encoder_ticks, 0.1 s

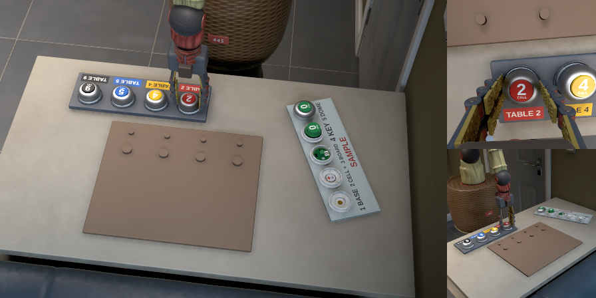R joints 4 9 47 103 0 21 -5, 463 -27 47, 0 0 -100, 3 -100 0, 56. Torso joints 252. Base. Camera 1612 243 1426, -59 -9 -80, -18 98 2
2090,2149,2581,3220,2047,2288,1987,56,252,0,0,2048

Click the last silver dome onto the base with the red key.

2089,2154,2584,3218,2045,2285,1990,44,252,0,0,2048
